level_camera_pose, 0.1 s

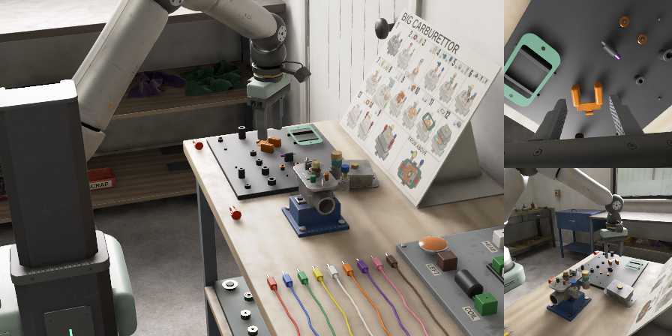R 14 739 1698, 0 100 1, -50 0 -86, 56. Camera 1649, -2 44 90, 100 3 0
R504685674500600501450500414056

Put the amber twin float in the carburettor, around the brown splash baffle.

R503687675500600500451500413056
